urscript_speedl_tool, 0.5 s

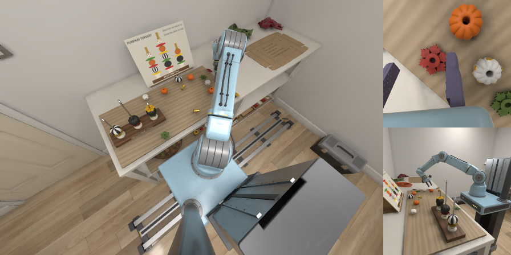R 169 625 687, -3 84 -54, -100 -1 3, 66. Camera 702, 0 89 46, 100 0 0

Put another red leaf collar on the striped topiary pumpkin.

speedl(in_tool([-0.029, 0.002, 0.050, 0.14, 0.01, -0.21]), a=5)
rq_move(20)
